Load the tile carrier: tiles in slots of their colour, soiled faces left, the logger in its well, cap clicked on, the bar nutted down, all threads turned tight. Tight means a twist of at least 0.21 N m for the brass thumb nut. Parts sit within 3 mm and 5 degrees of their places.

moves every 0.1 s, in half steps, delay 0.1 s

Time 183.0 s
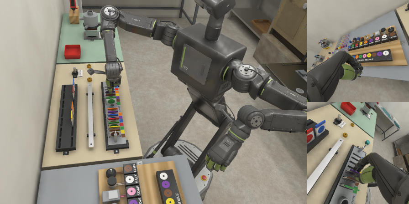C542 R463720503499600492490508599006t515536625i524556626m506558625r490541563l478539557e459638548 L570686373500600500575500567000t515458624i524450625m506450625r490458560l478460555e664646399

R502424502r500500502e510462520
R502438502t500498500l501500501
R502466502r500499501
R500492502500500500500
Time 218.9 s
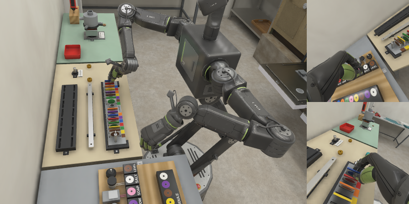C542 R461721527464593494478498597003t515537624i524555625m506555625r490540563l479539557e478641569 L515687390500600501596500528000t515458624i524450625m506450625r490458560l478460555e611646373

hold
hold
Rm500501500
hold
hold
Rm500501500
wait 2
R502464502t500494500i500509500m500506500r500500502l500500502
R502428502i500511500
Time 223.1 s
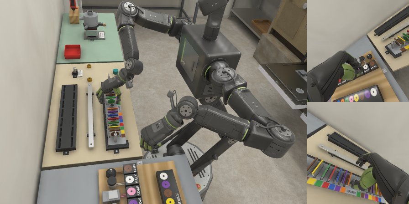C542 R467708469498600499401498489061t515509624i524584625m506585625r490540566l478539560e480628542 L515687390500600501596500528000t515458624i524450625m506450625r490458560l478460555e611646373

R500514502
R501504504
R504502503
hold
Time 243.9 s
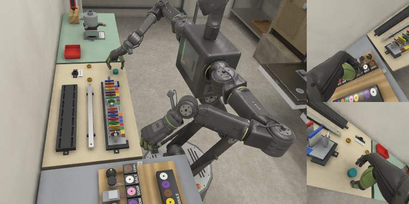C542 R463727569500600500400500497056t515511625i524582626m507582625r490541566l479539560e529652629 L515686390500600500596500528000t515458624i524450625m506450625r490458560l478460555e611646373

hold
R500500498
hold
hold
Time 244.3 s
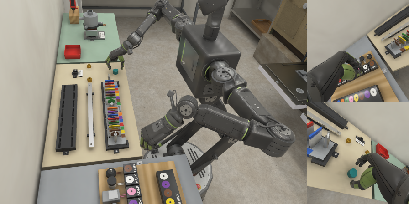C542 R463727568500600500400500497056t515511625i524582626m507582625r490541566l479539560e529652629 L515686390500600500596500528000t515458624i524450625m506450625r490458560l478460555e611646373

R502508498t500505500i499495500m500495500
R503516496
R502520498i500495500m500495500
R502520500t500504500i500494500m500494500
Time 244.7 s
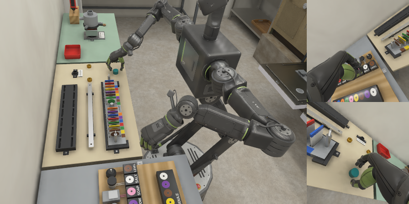C542 R463729568500600500400500497048t515515625i523578626m507578626r490541566l479539560e528652629 L515686390500600500596500528000t515458624i524450625m506450625r490458560l478460555e611646373

R500514500t500504500i500494500m500495500
R500510500t500504500i500494500m500494500
Rt500505500i500494500m500494500
R502502500t500505500i500494500m500494500
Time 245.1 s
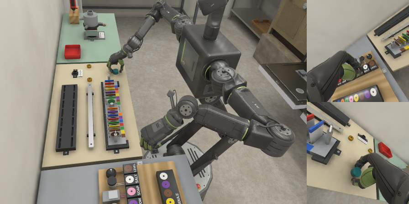C542 R463733568500600500400500497036t515519625i524570626m507571626r490541566l479539560e527653628 L515686390500600500596500528000t515458624i524450625m506450625r490458560l478460555e611646373

Rt500505500i500493500m500494500
R500500500t500502500i500493500m500494500
Rt500507499i500497499m500497499
Rt501519495i499493497m499494497r500500498l500500498
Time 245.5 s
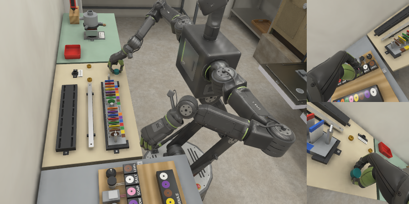C542 R463733568500600500400500497029t515521625i524564626m507565626r490541566l479539560e526653628 L515686390500600500596500528000t515458624i524450625m506450625r490458560l478460555e611646373

R502498500t503530491i498489496m499490495r500500497l501500497
R502496500t503530489i498487495m499488494r500500497
R500492500t503530490i497484495m500486494r500500497l501501497
R500484500t503529490m500485494r500500497
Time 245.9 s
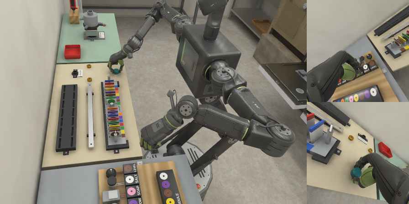C542 R463733568500600500400500497025t515525624i524565625m506566625r490541563l479539557e527653628 L515686390500600500596500528000t515458624i524450625m506450625r490458560l478460555e611646373

R500450500r500500497l500500498
R500412498r500500497l500500498
R502390492500498500500
R502388478500494500500r500501497l500501498
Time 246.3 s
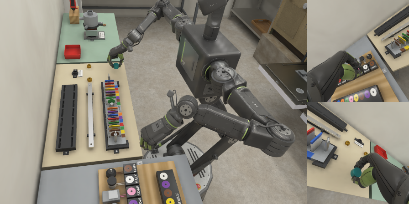C542 R463719567500600500400500497026t515525624i523565626m506566625r490540559l479540554e530651629 L515686390500600500596500528000t515458624i524450625m506450625r490458560l478460555e611646373

R504422438500494500500
R506464397500494500500
R504488376500494498500r499501499l500501499e383506444 Le500500502
R503496372500494500500e375498429
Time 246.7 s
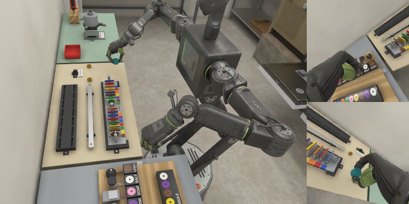C542 R464705551500600500400500492026t515525624i523565626m506566625r490541557l479540552e522651626 L515686390500600500596500528000t515458624i524450625m506450625r490458560l478460555e611646373

R505498373500494500500e381504411
R509500373498494500500e391508401
R508500375498494500500
R510500378500494500500
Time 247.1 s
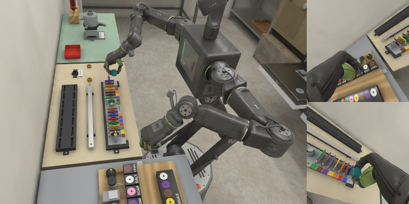C542 R465705523500600500401500487026t515525624i523565626m506566625r490542557l478541552e496652607 L515687390500600500596500528000t515458624i524450625m506450625r490458560l478460555e611647373

R508498375500494500500r500501499l500501499
R508498375500494500500
R510502376498492500500
R510512386498492502500
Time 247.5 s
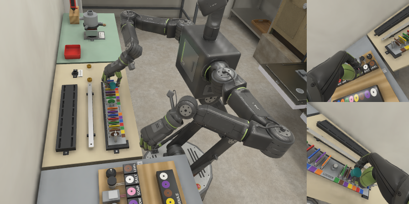C542 R467705495500600501401500483026t515525624i523565626m506566625r490543556l478542551e480653579 L515687390500600500596500528000t515458624i524450625m506450625r490458560l478460555e611647373

R506540428
R504560470500496500500
R501546496
R501520504
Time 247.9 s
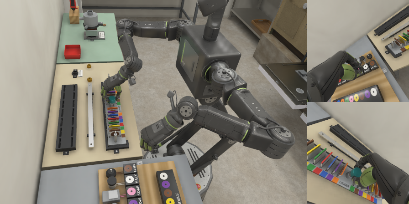C542 R468714481500600501402500479026t515525624i523565626m506566625r490543556l478542551e477658562 L515687390500600501596500528000t515458624i524450625m506450625r490458560l478460555e611647373

R501506504
hold
R502500500
hold
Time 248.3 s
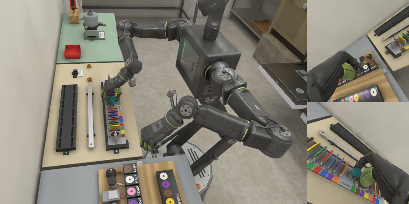C542 R468716481500600501402500479026t515525624i523565626m506566625r490543556l478542551e477660562 L515686390500600501596500528000t515458624i524450625m506450625r490458560l478460555e611647373

hold
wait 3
R501498504
R501498506
hold
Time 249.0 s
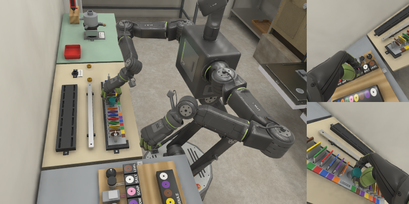C542 R468716481500600501402500479026t515525624i523565626m506566625r490543556l478542551e477660562 L515687390500600501596500528000t515458624i524450625m506450625r490458560l478460555e611647373

hold
hold
R500500502498500500500
R498504502
R497508504t502529490
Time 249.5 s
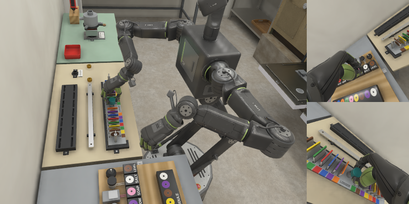C542 R468716481500600500402500479026t515525624i523565626m506566625r490543556l478542551e477660563 L515687390500600501596500528000t515458624i524450625m506450625r490458560l478460555e611647373

R499512504
R500512502
R502510502
R502510502498500500500
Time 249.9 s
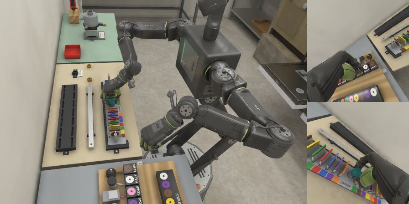C542 R467719482500600500402500479026t515525624i523565626m506566625r490543556l478542551e477661563 L515687390500600501596500528000t515458624i524450625m506450625r490458560l478460555e611647373

R502508502
R502506502
R502508502
R502512502
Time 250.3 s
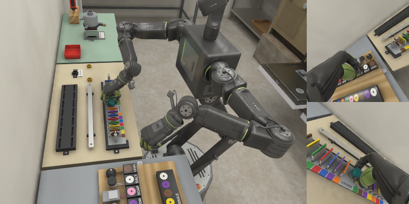C542 R467721481500600499402500479026t514525624i523565626m506566625r490543556l478542551e478662563 L515686390500600501596500528000t515458624i524450625m506450625r490458560l478460555e611647373

R502510502
R501506504m499487495
R501502504
hold
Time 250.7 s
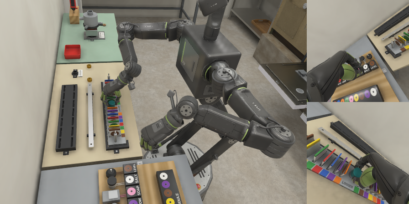C542 R467721481500600499402499479026t515524624i523564626m506565625r490543556l478542551e478663563 L515686390500600501596500528000t515458624i524450625m506450625r490458560l478460555e611647373

hold
hold
hold
Rt502528491i498485495m500488496
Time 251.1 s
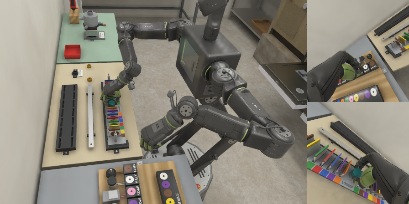C542 R467721481500600499402500479025t515524624i523564626m505565625r490543556l478542551e478663563 L515687390500600501596500528000t515458624i524450625m506450625r490458560l478460555e611647373

R501502504t501514497i499493498m500494498
R501500504t500499500i500501500m500501500
R501498504t500498500i500502500m500502500
R504496503t500496500i500504500m500504500
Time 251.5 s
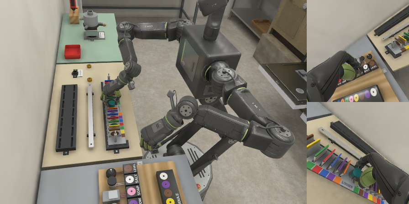C542 R467721481500600499402500479027t515523625i523565626m505566625r490543556l478542551e478663563 L515687390500600501596500528000t515458624i524450625m506450625r490458560l478460555e611647373

R505488503502500500500t500494500i500510500m500508500r500499502l501498502
R505480505t500496500r500499504l500499502
R505476505t500499500i500505500m501504500r500497505l501498505
R504478503502500502500t500501500r500499506l500499503
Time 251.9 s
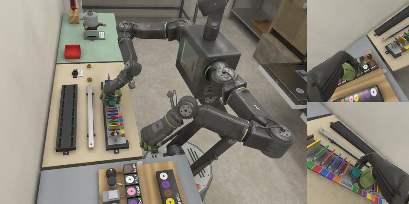C542 R468719482500600500402500479041t515518625i524574626m505573625r490542558l478541552e477661563 L515687390500600501596500528000t515458624i524450625m506450625r490458560l478460555e611647373

R502482502i500499500r500500504l501498504
R502488502500500500500t500501500r500500504
R502494502r500500502l501499503
Rr500500502
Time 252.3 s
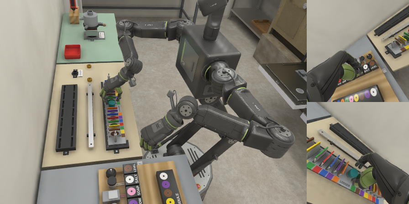C542 R468716482499600501402499479041t515518625i524575626m506574625r490541564l479539557e477660563 L515687390500600501596500528000t515458624i524450625m506450625r490458560l478460555e611647373

hold
Rl500501501
Rt500505500i500494500m500495501
R502496502
Rt500505500i500493500m500495500
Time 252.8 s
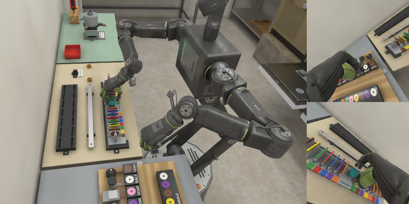C542 R468716482499600500402499479035t515521625i524571626m506572626r490541566l479539559e477659563 L515687390500600501596500528000t515458624i524450625m506450625r490458560l478460555e611647373

R502498502t500505500i500493500m500494500
Rt500505500i500493500m500494500
Rt500505500i500493500m500494500
Rt500505500i500493500m500494500
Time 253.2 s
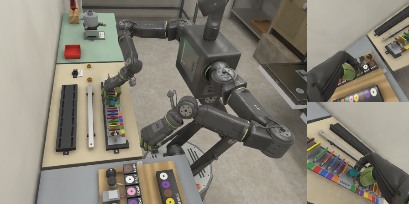C542 R468716482499600500402499479021t515527625i524563626m506564626r490541566l479539560e477659563 L515687390500600501596500528000t515458624i524450625m506450625r490458560l478460555e611647373

Rt500505500i500493500m500494500
Rt500505499i500493499m500494499
R502500502t500505500i500493499m500494499
R502504502t500505500m500494500
